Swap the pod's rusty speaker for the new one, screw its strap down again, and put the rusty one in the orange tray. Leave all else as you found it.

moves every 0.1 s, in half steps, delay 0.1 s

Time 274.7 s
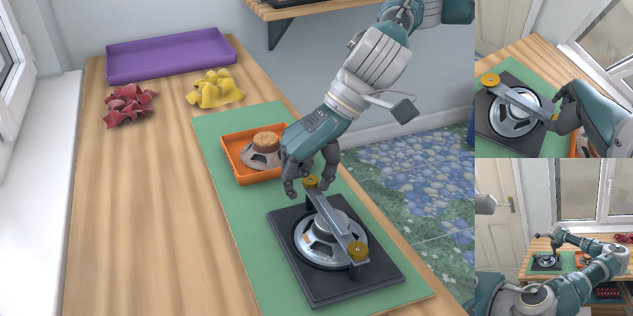C537 R523609374500600500404500472023t515520624i515572625m506543574r490540566l479539559e587561454

R497498541
R482502546
R489502556
R501502539
R504498514i500494499
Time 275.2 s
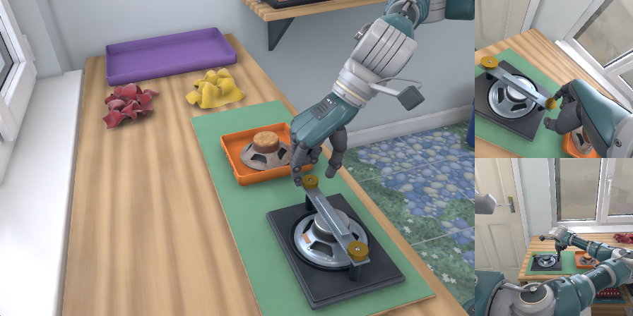C537 R526609385500600500404500472024t515522624i515577626m506544574r490540566l479539559e593561463

R503498496i500498500
Ri500499500
Ri500501500
hold
R481498493
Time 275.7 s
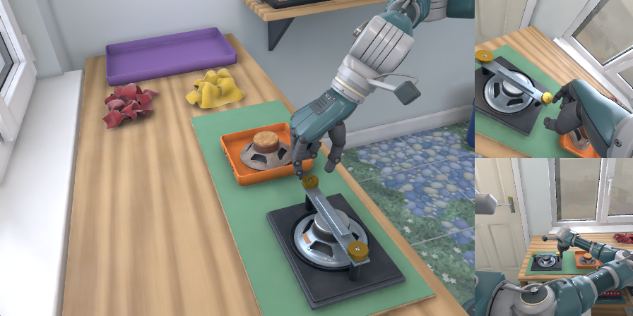C537 R527609387500600500404500472021t515521624i515572625m506543574r490540566l479539559e594561464

R445498482e470494463
R448500469
R493498461500500500500
R521498455
R513498443
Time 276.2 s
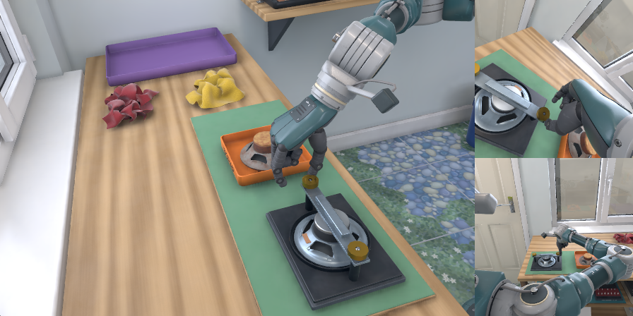C537 R519609382500600500404500472023t511520624i515573625m506544574r490540566l479539559e589560457

R523500454t507505500
R559500490t506509499
R563500526t502504499
R517498541t499500500
R486498544
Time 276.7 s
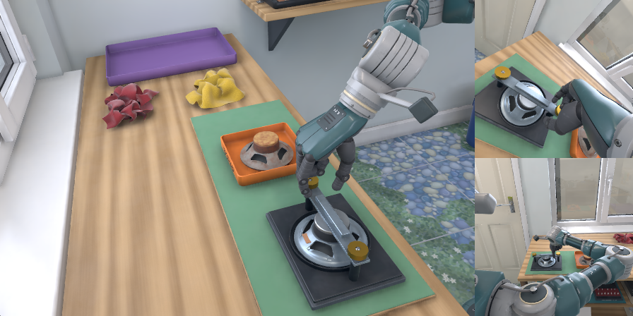C537 R529609376500600500404500472021t517523624i515573625m506544574r490540566l479539559e590561458

R490500553i499499500
R483500543e516492521
R449500509i499492499e484494481
R443498474i500496500
R487500458i500499500
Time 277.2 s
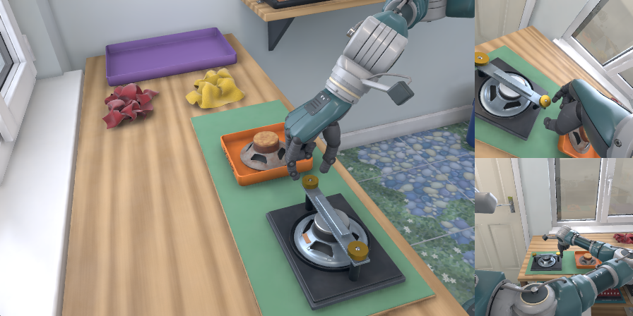C537 R522609386500600499404499472022t515521624i515573625m506543574r490540566l479539559e592560461

R517498452
R513496443
R523498454t507504500
R557498489t506508500
R560500525t502504500
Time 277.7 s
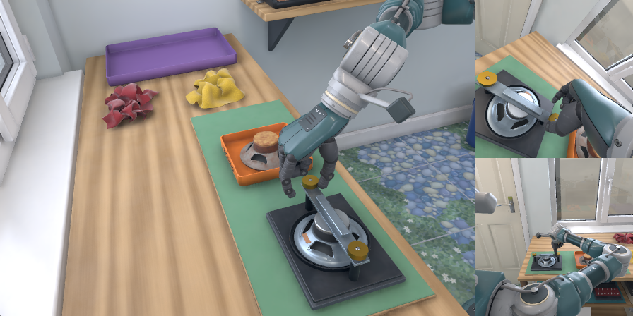C537 R522609374500600500404500472024t514519625i515572625m506543574r490540566l479539559e587561453

R517498541t500501500e522490534
R487500544t499499500e519492526
R490500553e526496532
R483500543t499499500
R447500509i499492499
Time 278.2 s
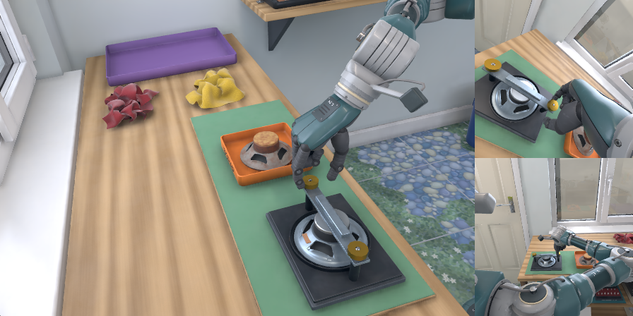C537 R526609383500600499404499472025t516522625i515579626m506544574r490540566l479539559e593560462

R443500474
R487500458i500499500
R517496452
R513496443
R518498454t506504500
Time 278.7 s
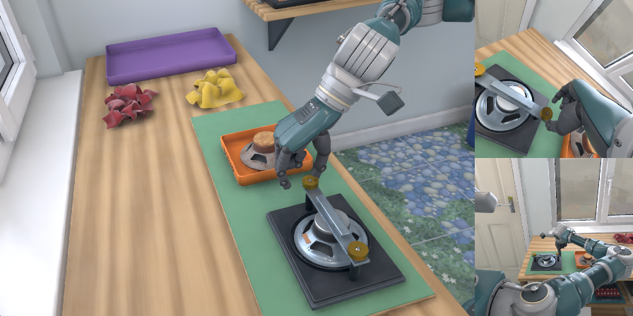C537 R520610380500600500404500472025t510518624i515572625m506543574r490540566l479539559e589561457

R544498490t506508499e509494515
R547498535
R518498567t500501500
R482500555t499499500
R456502525
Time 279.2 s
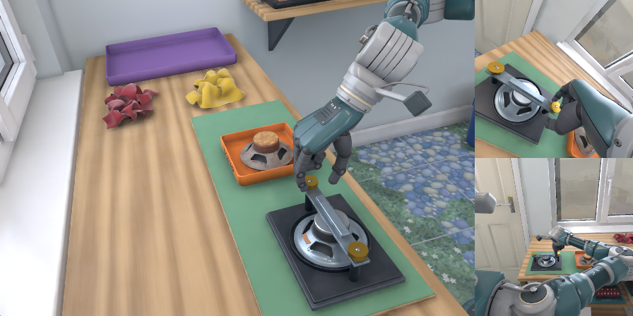C537 R527609380499600499404499472023t516523624i516577626m506544574r490540566l479539559e591560460

R465500477t499499500
R493498439
R526498442
R549498473
R541500521t502503500e521492530
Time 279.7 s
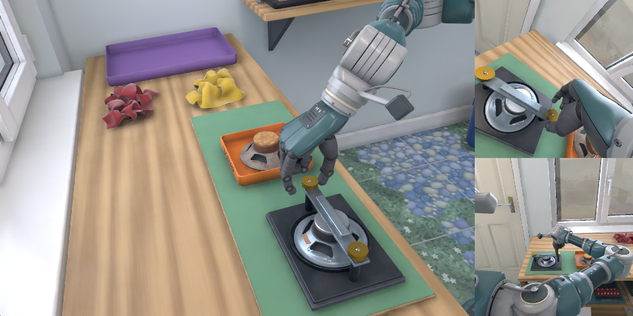C537 R522609376500600500404500472024t513519624i515573625m506544574r490540566l479539559e588561455

R509498557t501501500
R477498555
R455502528
R466500479
R493498439
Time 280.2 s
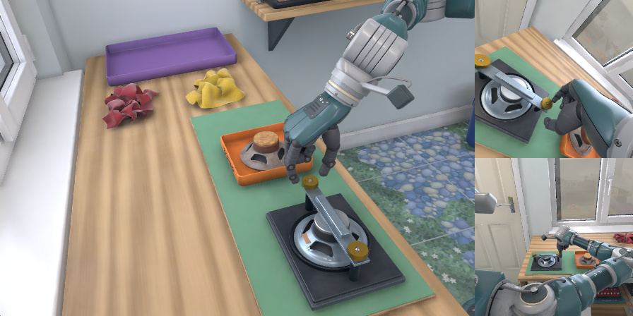C537 R522610385500600499404500472022t515521624i515573625m506544574r490540566l479539559e592560461

R526498442
R547498473
R539500522
R510498559t500501500
R479498554e519490526
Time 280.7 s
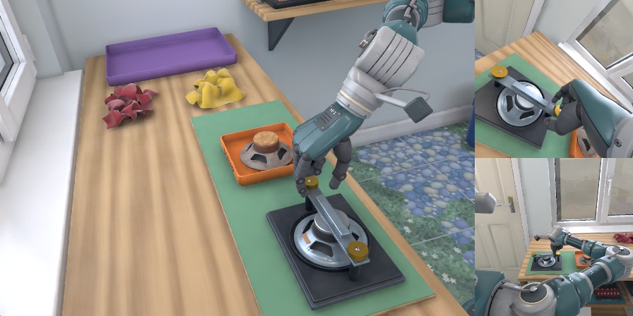C537 R527610377500600500404500472022t515521624i515572625m506543574r490540566l479539559e590561458

R455500526
R464498479
R493498439
R526498442
R547498473
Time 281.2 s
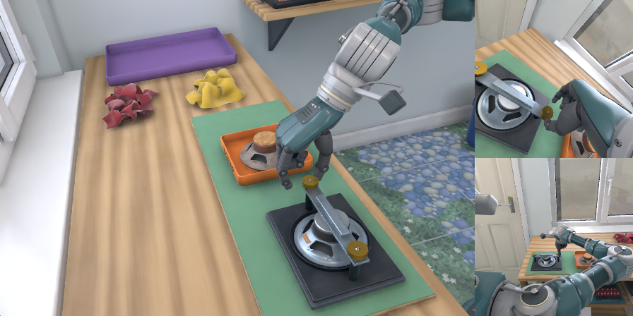C537 R521610380500600500404500472026t512517625i515573625m506544574r490540566l479539559e589560457

R539500522500492500500
R509500557500478500500
R487500548500466500500
R483502510500464500500e506492508
R491500480500470500500i500494499e494496492
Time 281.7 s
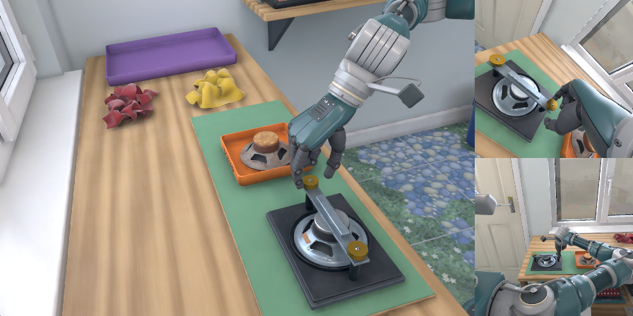C537 R525610383500600500409500459024t515521624i515577626m506544574r490540566l479539559e593561463

Re494502492
R501498493500496500500i500499500
hold
hold
R504500489500516500500
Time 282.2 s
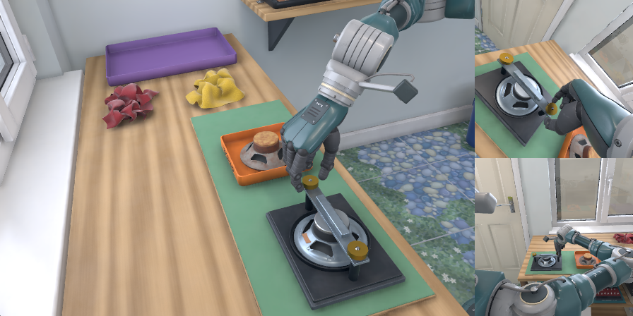C537 R524610381500600499415500447021t515521624i515572625m506543574r490540566l479539559e592560461

R506500480500530500500
R504498471500538500500
R502496472500536500500
R516498486501522502500
R528498509501508502500
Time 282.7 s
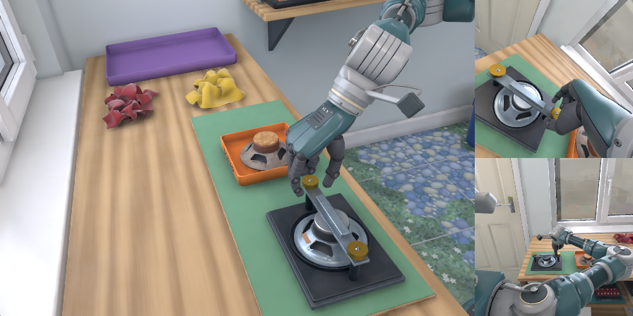C537 R524610376500600499405500469022t515521624i515572625m506543574r490540566l479539559e589561456

R516500543e525494535
R489500561e529490537
R462500542502500499500i499499500
R455502508i498495499
R478500457i499498500
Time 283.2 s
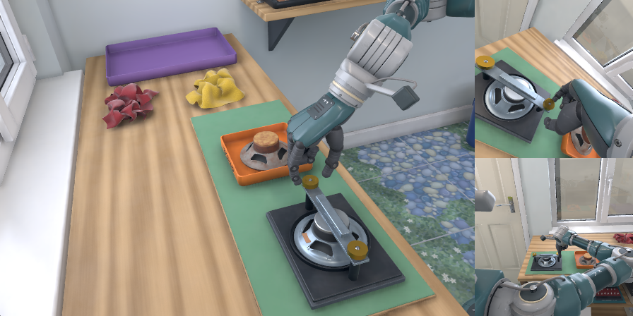C537 R524609385500600499404499472022t515521624i515574626m506544574r490540566l479539559e592559461

R511498433i500499500
R539496455
R548496493t504505500
R527498543
R494500562e531494543
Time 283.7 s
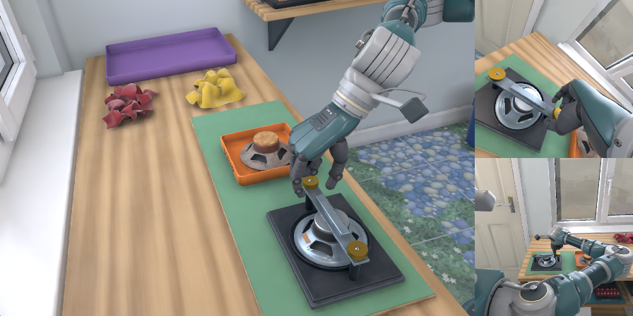C537 R526610376500600500404500472022t515521624i515573626m506543574r490540566l479539559e589561457

R466502540t500499500e508494512
R456500505t500499500i499494499e484496481
R477496456i500498500
R509498434
R539498455t502502500
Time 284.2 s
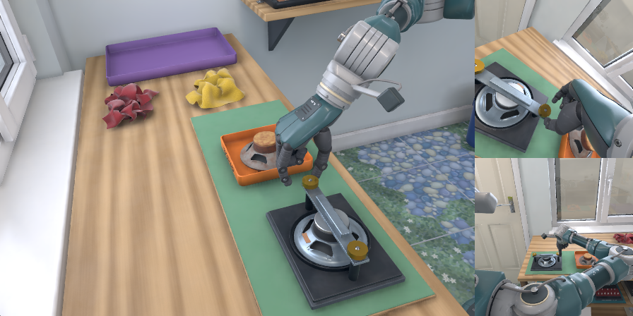C537 R520610382500600500404500472023t513520625i515572625m506543574r490540566l479539559e589560458

R548498495t504505500
R529500542t501502500
R494500562
R464500541
R456500505e484492481
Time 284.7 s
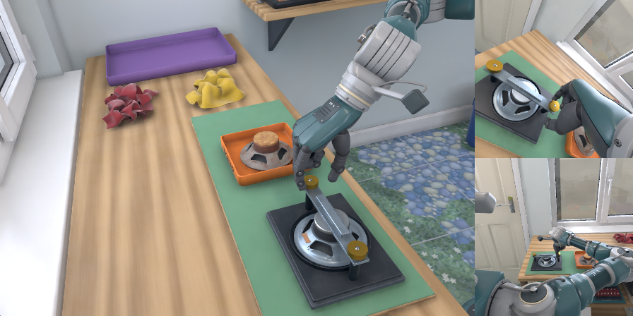C537 R526609382499600499404499472024t515521625i516577626m506544574r490540566l479539559e592560461

R479498455
R511498433
R539498455
R547498496
R527500543
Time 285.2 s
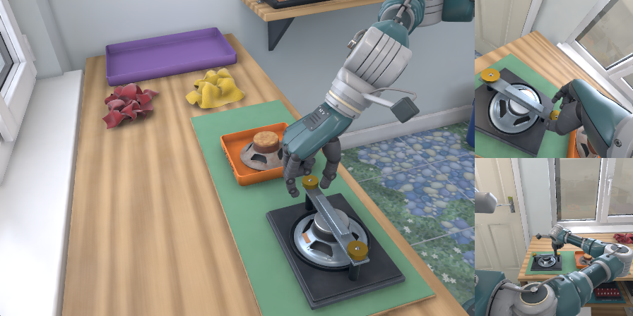C537 R524610376500600500404500472023t514520625i515572626m506544574r490540566l479539559e588560455

R494500562
R466500540
R457500503i499495499
R477498456e471498463
R510498436e470494459
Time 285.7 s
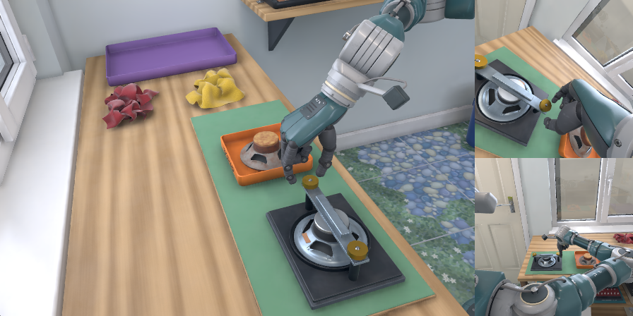C537 R521610384500600499404500472022t515521625i515572626m506544574r490540566l479539559e591560460

R540496457e493500490
R548496495500498500500e513500518
R526498541500486500500
R495502560500472500500
R481500531500464500500i500499500
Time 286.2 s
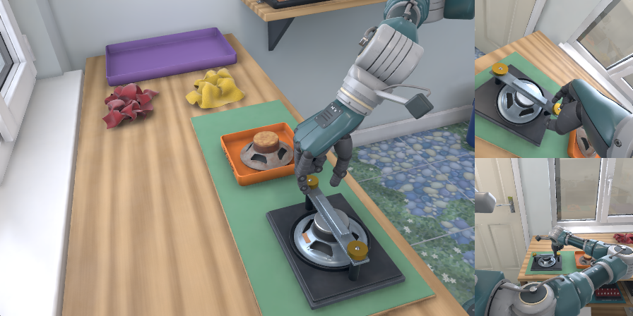C537 R527610379500600500405500468022t515521625i515573625m506544574r490540566l479539559e591559460

R486502493500464500500i500494500
R495498476500476500500i500496500
Ri500498500
hold
Ri500501500
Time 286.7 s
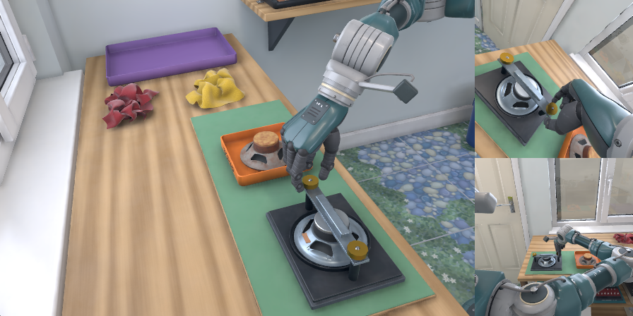C537 R524610381500600500415500447021t515521625i515572626m506543574r490540566l479539559e592560461

hold
hold
Rt500505500i500494500
hold
Rt500505500i500494500
Rt500505500i500498500
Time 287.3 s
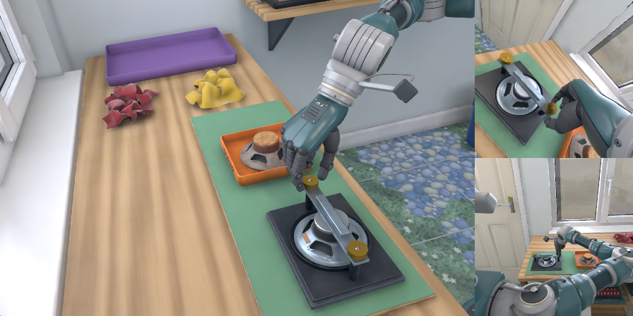C537 R524610381500600499415500447017t515525625i515570626m506543574r490540566l479539559e592560461

Rt500505500i500499499
Rt500505500
Rt500500499i500496499
Rt501509497i502486497m500500499r500500499l500501499
Rt501520493i503476493m500500497r500500497l501501498
Rt503527490i505470489l501501497
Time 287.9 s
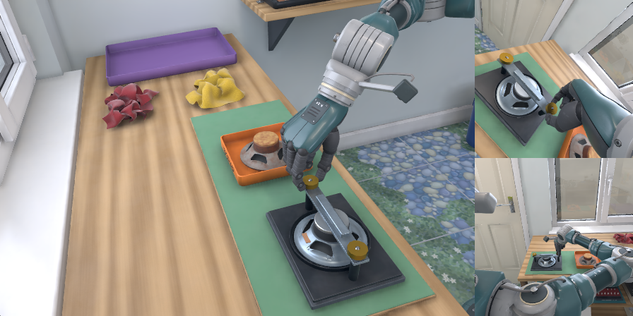C537 R524610381500600499415500447011t515530624i516568625m506544573r490540566l479539559e592560461

R504498498500508500500m500500497r500500497
R504498498500522500500m500500497r500500497l500500498
R505498496500534500500t506526490i492475489m500500497r500500497l500500498
R505496496501538502500t510526490i489477489m500500497r500500497l500500498
R499496498501538502500t513525490i490479489m500500497r500500497l500501498
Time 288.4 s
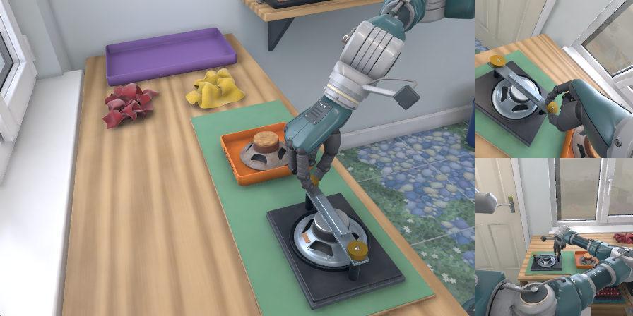C537 R524610381500600499407500463002t510534623i531558624m506544569r490540561l479540555e592560461

R498496501500538500500e489498485
R496496506500540500500t515524489i497477489m500500497r500501497l500501498
R501496511500542500500t509524489i504477491m500500497l500501498
R504496509503536501500t503522490
R507496510503526501500t492507497i504477490m500501498r499501499l500501499
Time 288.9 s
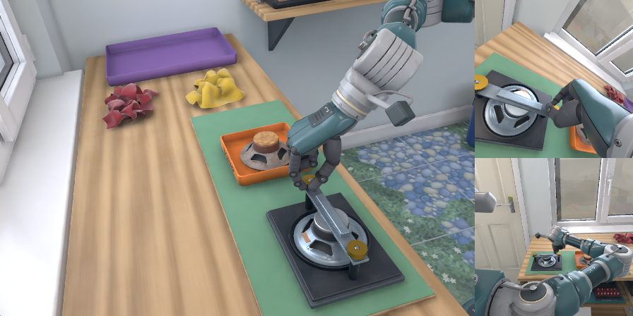C537 R523610379500600498400500496000t525553615i516559624m506544564r490541557l478541552e588560456

R509496505502516499500t493503500i504479491
R505496502502514499500r499501499
R504498503502514499500t494505499r500502499
R505498502500512500500t495508497i504481491
R505500502500518500500i504481491e492494488
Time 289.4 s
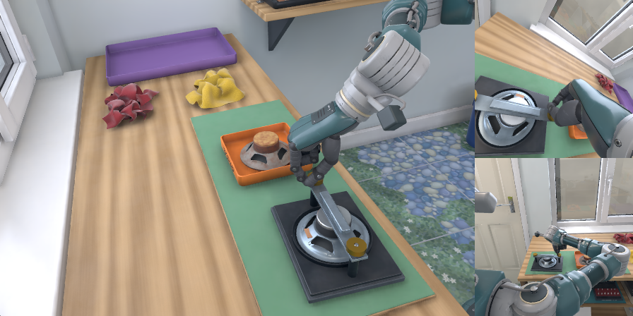C537 R524610380499600499401500510000t524551618i517553623m506545562r490543556l478542551e586561453

R507500501502528499500
R506500499502536499500t495509496i504480491
R506500499501538497500
R506498499501538497500t495510495i504479490
R508500498502540499500
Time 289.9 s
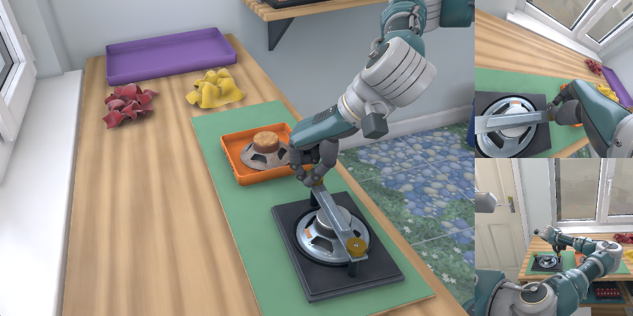C537 R524610380500600499407500537000t524552619i517554624m506545562r490543556l478542551e583560448

R509500500502532499500t494511495i504478489
R507500501t494510495
Rt490486506i499505502m500500503r500499502l501499502
R502498499500500500500t490490506m500499512r500497510l501497508
Rl501497508
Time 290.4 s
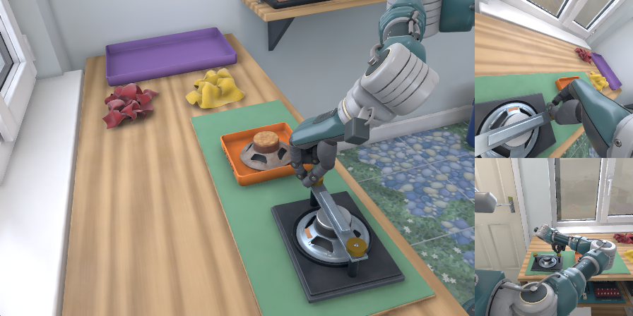C537 R524609380499600499415500553000t524549620i517556625m506544564r490542557l478541552e581561442

R503500501t494497502i500499500
Rt497508497i502487496m500500501r500500501l500500501
Rt499518491i504477490m500500497r500500497l500500498
R502498499500500500500t499524487i505472486l501500497
Ri504476488m500500497r500500497l501501497
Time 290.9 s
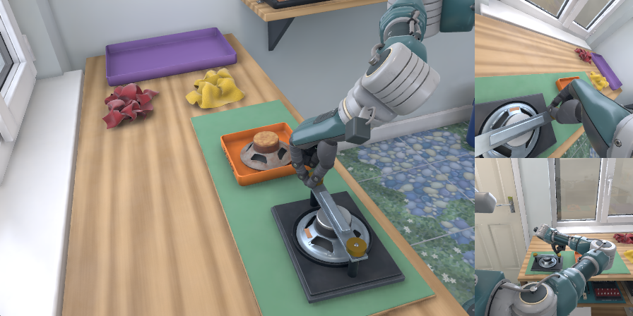C537 R524609379499600499415500553000t520547623i517553624m506543572r490540564l479539558e581561442

Rm500500497r500500497l501501497
Rt498519490m500500497
Rm500500497r500500497l500500498
R502498499m500500497r500501497l500500498
Rt497518490m500500497l500500498
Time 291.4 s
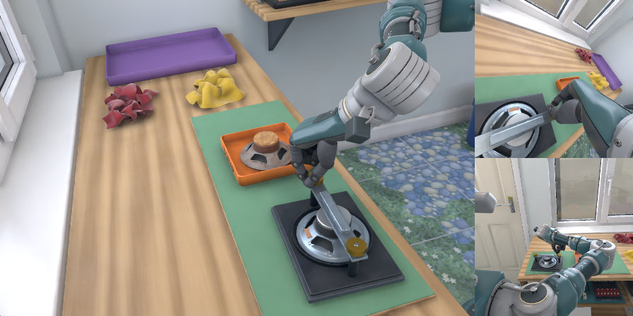C537 R524609380499600499415500553000t522549622i517554625m506544568r490540560l479540554e581561442

Ri504476487m500500497r500501498l500501498
Rt497517489m500500497
Ri504477488
Rt496510492i503484491m500501500l500500501
Rt494492499i499502499m500501504r500500504l501499503
Rt493474502i496518502m500500505r500499504l500499503
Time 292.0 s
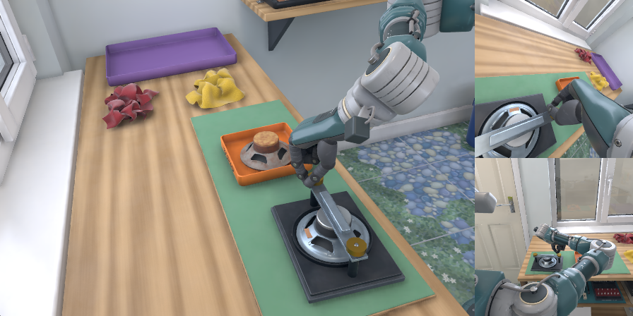C537 R524609380499600499415500553000t523548620i518554625m506544564r490541557l478541552e581561442

Rt494471503i495523503m500499509r500499508l500499506
Rt497477503i497519503m500498505
Rt499490501m500499504
R503500496t499495501m500500502l501500502
Ri499501500
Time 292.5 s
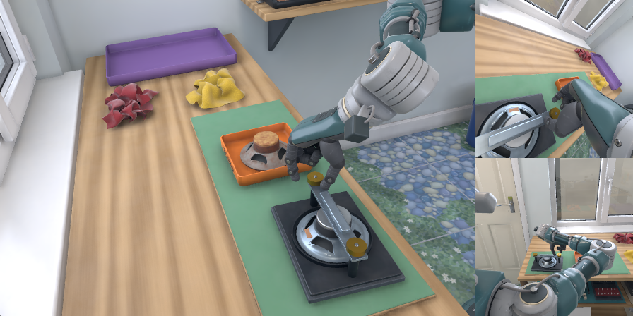C537 R524609380499600499415500553022t516522623i514576627m506543572r490540565l478539559e581561442

Rt500498502
Rt500499502
hold
hold
Rt501499501
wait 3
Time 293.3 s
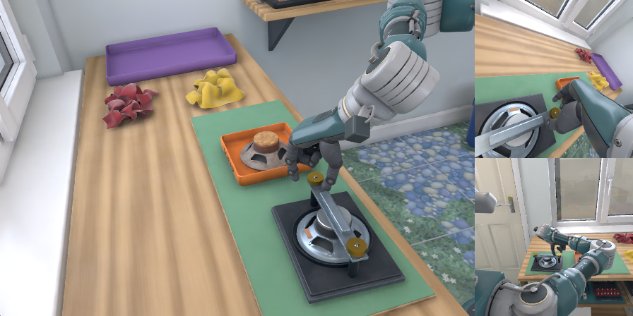C537 R524609380499600499415500553023t514522625i514577627m507543574r490540566l479539560e580561442

Rt502498500
hold
Rt503498500
hold
hold
Rt503498500
hold
hold
Rt504497500
hold
hold
hold
hold
hold
hold
Rt504497501
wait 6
Rt505497500
hold
hold
Rt504496500
hold
hold
hold
Rt504496501
hold
hold
hold
hold
R504502498500490500500
R505502502502474499500
R507504506502464499500t503496501
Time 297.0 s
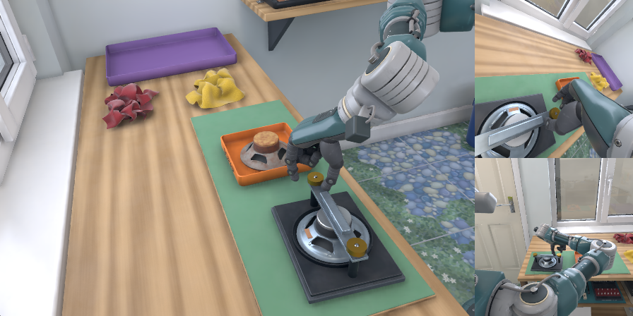C537 R524609380499600499414500550024t516522624i514577627m507543574r490540566l479539560e581561443

R507502506501462502500
R504500505501462502500t498500500
R504498503500462500500t497503500
R504498503500462500500
R504498505500462500500e519492531
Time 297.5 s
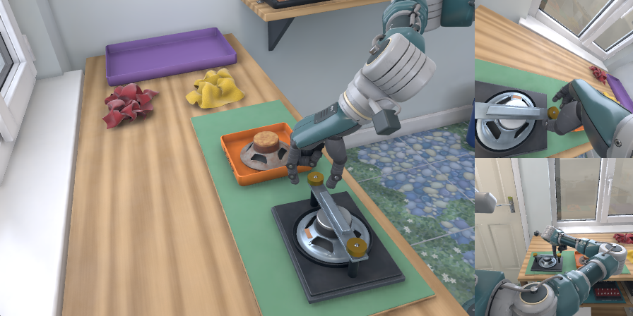C537 R525610381500600500402500518027t517519625i514577627m507543574r490540566l479539560e585561451

R504500505500462500500
R504498503500462500500
R505500502500464500500
R504500503500464500500
R504500503500462500500
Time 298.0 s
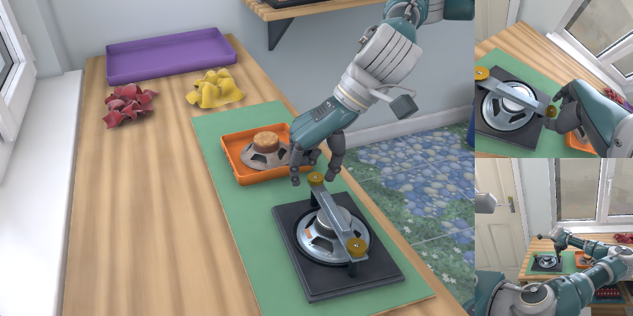C537 R525610382500600500401500484024t516521625i514577627m507543574r490540566l479539560e590560459

R504498503500462500500
R506500504500462500500
R506500504500462500500
R504500503500474500500
hold
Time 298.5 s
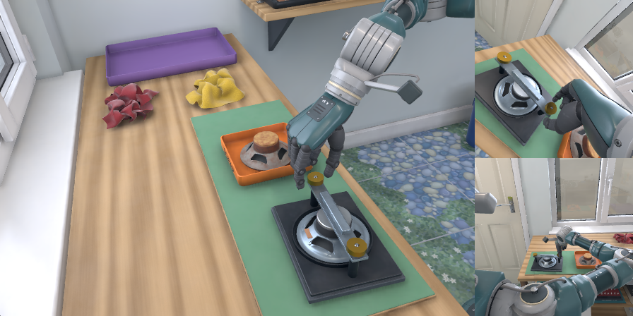C537 R526610383500600500413500451024t516521625i514577627m507543574r490540566l479539560e594560463

R501498497500498500500
hold
hold
hold
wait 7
R507500488500514500500e491492491
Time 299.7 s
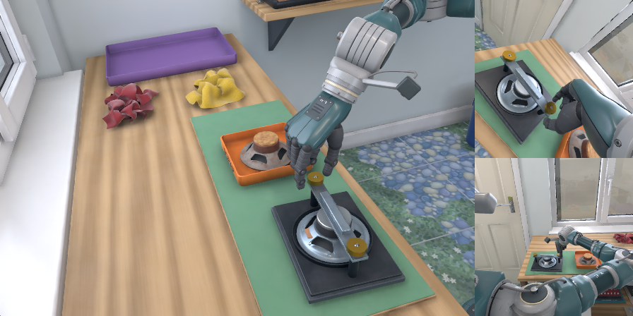C537 R526610384500600500415500447024t516521625i514577627m507543574r490540566l479539560e594560464

R510498475500530500500e485496483
R506498466501538502500e478502473
R503498470501536502500e477504471
R516500488500522500500e490498487
R527498511e511500515
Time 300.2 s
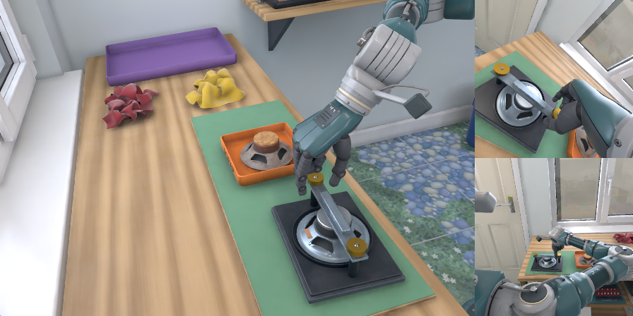C537 R527610377500600500404500470024t516521625i514577627m507543574r490540566l479539560e590560459

R514498544500502500500e526498532
R491498560
R465502539t499501499i500498499
R455500499
R476498454i500499500
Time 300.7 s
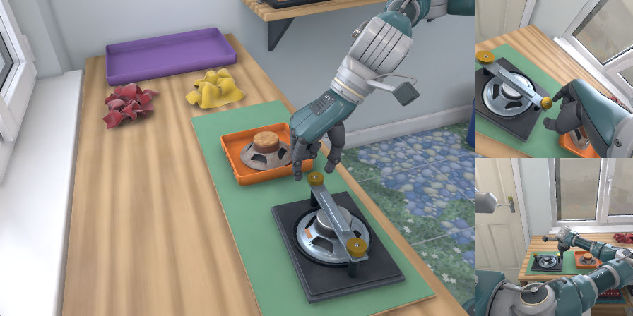C537 R525610387500600500404500472024t515521625i514577627m507543574r490540566l479539560e594559464

R511498435
R541498456
R548496495t504505500
R526498541t501501500
R494498562e532490540
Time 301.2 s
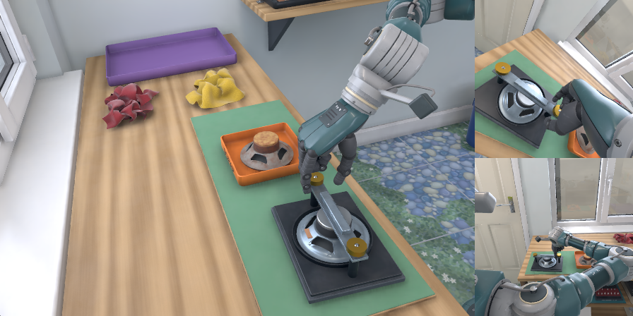C537 R530610379500600500404500472024t515522624i514577627m507543574r490540566l479539560e591560459

R466500540
R455500499i500497499
R478500453i500499500
R511500435
R541496456i500501500
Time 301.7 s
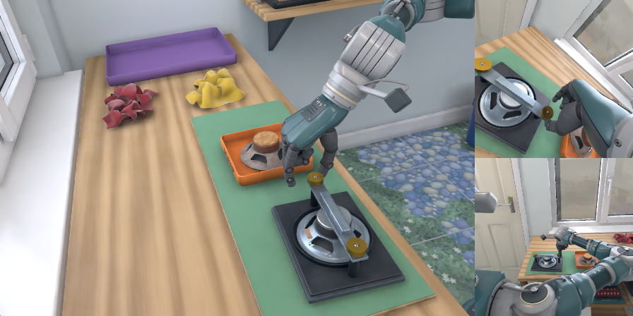C537 R523610382501600500404501472027t512517624i514576627m507543574r490540566l479539560e591559460

R548496495t504505500
R527498543t501501500
R494500562
R465500539e510492513
R455500499502498499500i500496499
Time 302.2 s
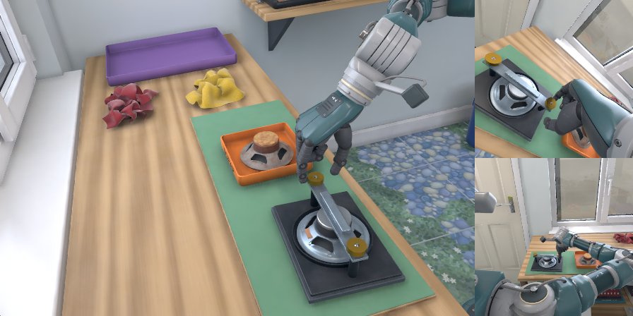C537 R528610387500600500404500472024t515521624i514578627m507543574r490540566l479539560e594560464

R479498455502484499500i500498500
R509500438500470500500
R523498474498464501500
R522496518500464500500t502505500
R513498532500478500500
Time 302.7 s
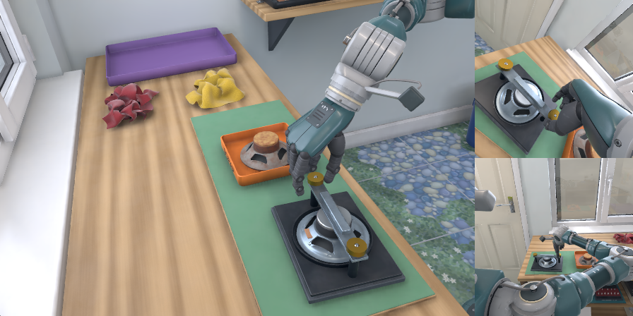C537 R526610380501600500412501453025t515520624i514576627m507543574r490540566l479539560e591560460

Rt500501500
R504500498500498500500
hold
hold
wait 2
Rt500504500i500490500
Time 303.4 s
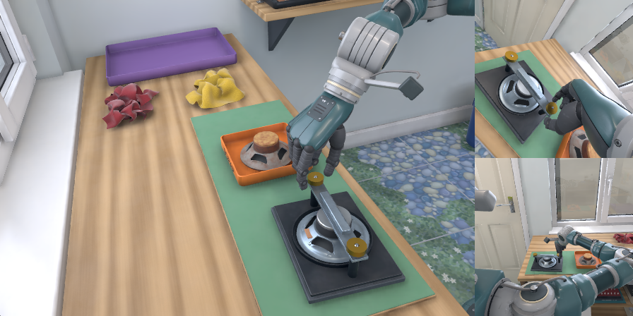C537 R527610383501600500416501447023t515522624i514576627m507543574r490540566l479539560e594559464

hold
Rt500504500i500489500
Rt500504500i500495500
Rt500504500
Rt500504500
